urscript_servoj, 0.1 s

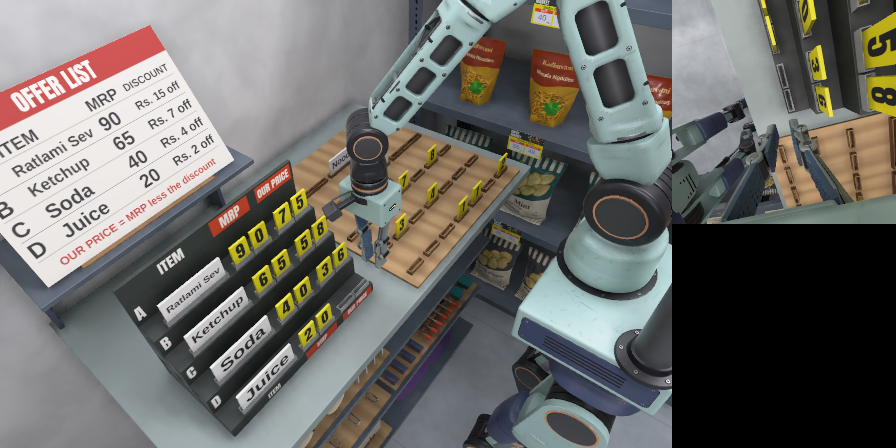R joints 3 24 32 123 -20 38 -49, 390 163 128, 0 0 -100, 100 2 0, 20. Torso joints 432. Base. Camera -25 639 847, 52 -48 -70, -75 -66 -10
servoj([0.0549, 0.4188, 0.5505, 2.1427, -0.3434, 0.6653, -0.8586])
rq_move(218)
set_torso([0.432])
set_base([0.000, 0.000, 0.0000])

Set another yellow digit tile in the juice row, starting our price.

servoj([0.1851, 0.3781, 0.5447, 2.2157, -0.3293, 0.6299, -0.9906])
